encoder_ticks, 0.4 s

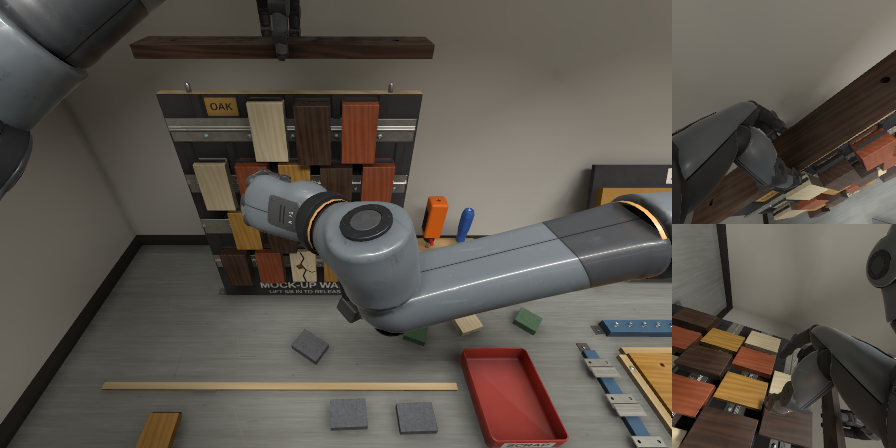R joints 87 58 -87 136 1 -56 29, 511 74 411, 94 1 -35, 4 99 13, 39, tips 17 9 124, 27 84 125, 6 44 74, -13 40 67. L joints 100 43 -52 77 70 -98 51, 661 74 579, 0 0 -100, -100 0 0, 52, tips 17 -11 124, 27 -79 125, 6 -80 125, -16 -80 121. Torso joints 710. Base. Head 0 40. Camera 136 0 675, 77 0 -64, 0 -100 0
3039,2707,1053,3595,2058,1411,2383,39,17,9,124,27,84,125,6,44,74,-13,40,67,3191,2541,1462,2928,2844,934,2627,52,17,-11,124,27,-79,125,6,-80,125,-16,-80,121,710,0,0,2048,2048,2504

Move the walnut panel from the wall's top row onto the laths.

3018,2779,1078,3503,1929,1539,2384,38,17,9,124,27,83,125,6,44,74,-13,40,67,3190,2543,1462,2930,2844,934,2627,37,18,-39,119,26,-64,122,6,-70,123,-16,-76,121,711,0,0,2048,2047,2503
